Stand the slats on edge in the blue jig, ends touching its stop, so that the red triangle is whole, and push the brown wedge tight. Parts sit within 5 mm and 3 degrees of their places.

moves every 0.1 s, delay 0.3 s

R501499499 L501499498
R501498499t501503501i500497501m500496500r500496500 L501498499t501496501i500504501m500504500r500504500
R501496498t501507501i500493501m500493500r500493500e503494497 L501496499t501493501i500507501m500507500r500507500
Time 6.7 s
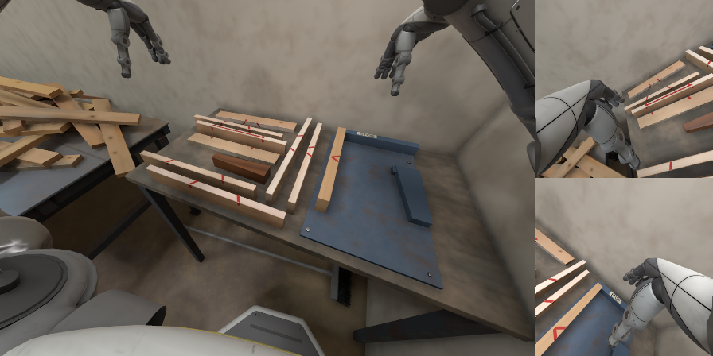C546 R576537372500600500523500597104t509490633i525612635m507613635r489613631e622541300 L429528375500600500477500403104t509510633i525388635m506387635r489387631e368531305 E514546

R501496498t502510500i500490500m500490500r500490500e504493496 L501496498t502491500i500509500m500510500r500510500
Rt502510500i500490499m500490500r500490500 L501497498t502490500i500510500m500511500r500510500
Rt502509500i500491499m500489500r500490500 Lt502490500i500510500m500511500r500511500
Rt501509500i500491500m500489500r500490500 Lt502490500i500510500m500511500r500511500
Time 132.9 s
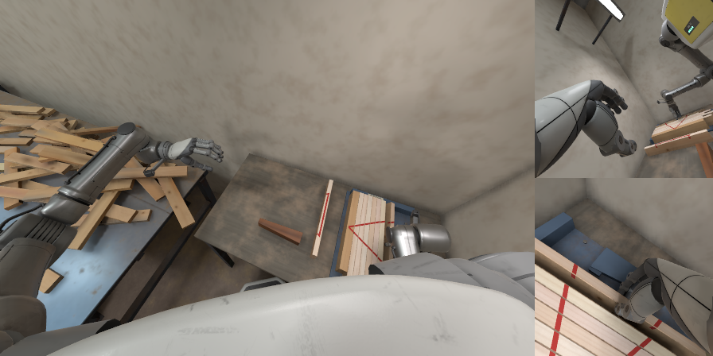C554 R627687300467591525587540470014t516535634i525566636m505565635r488564631e590634212 L454620352579560493439580499062t512489634i525410635m506410636r489410631e376598278 E490554

hold
R500499501i500501500m500501500r500502500
Rt500500499i500501500m500501500
Rt500497499i500504499m499504499r500504500
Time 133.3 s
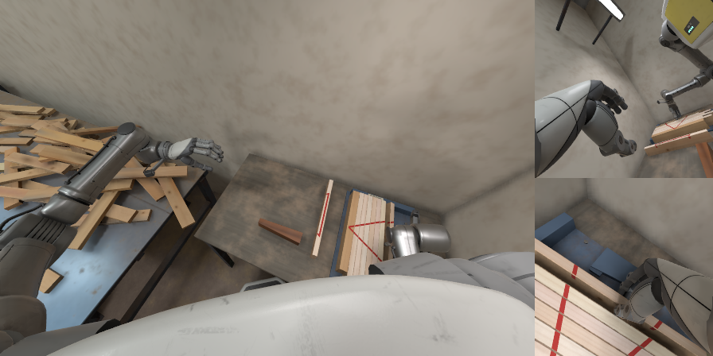C554 R627687301467591526587540470018t516533635i525567636m506567636r488565631e590634212 L454620352579560493439580499062t512489634i525410635m506410636r489410631e376598278 E490554

Rt499496499i500504499m499505499
Rt499496500m500503500
Ri500500501m500500501
R499499499500501500500t499496501
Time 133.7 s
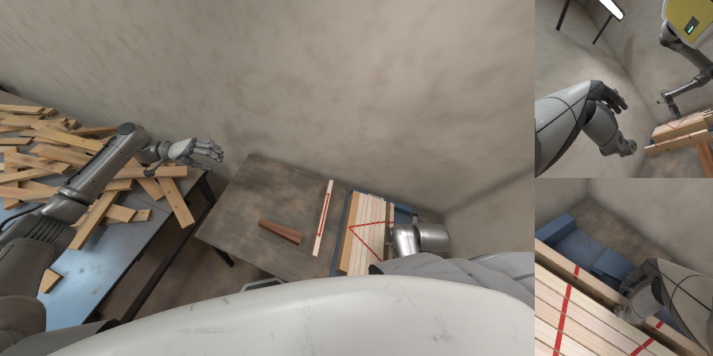C554 R627687301467591526587540470021t516532634i525570635m506569635r488568631e590634212 L454620352579560493439580499062t512489634i525410635m506410636r489410631e375598277 E490554

R499498498500502501500i500499500m500498500
R497496499500503501500
R495495500501504501500t499496501
R493496501501504501500
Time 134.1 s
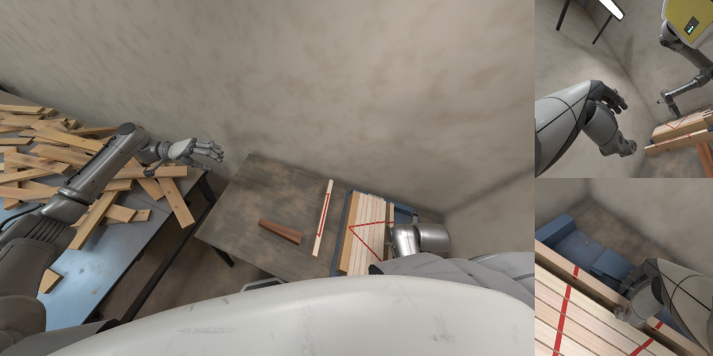C554 R627686301467591526586540469024t515531633i525571636m506571636r488570631e589634212 L454620352579560493439580499062t512489634i525410635m506410636r489410631e375598277 E490554

R492497502500503501500
R493498502t500502500i500499500r500501500e499501503
R495499501m501500500e504498499
R497499500t501503500e506498498
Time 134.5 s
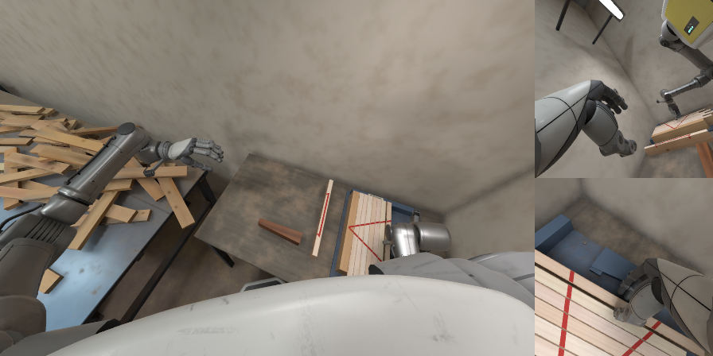C554 R625685301467590529584542465027t515527634i525571635m506570635r488570631e587635213 L454620352579560493439580499062t512489634i525410635m506410636r489410631e375598278 E490554

Re503499500
hold
hold
hold
